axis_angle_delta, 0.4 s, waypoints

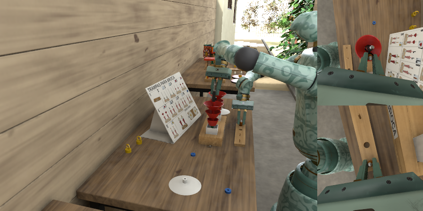R 403 -101 783, 0 38 -93, 100 -1 -1, 15. L 537 62 990, 10 36 -93, 96 -27 0, 15. Base. Camera 411 1286 1344, 30 -90 -33, -95 -31 -2

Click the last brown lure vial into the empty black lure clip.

right position: 0.0 0.0 0.0; gripper: 1.1
left position: 0.1 0.0 -0.7; gripper: 1.0
base: 0.0 0.0 0.0
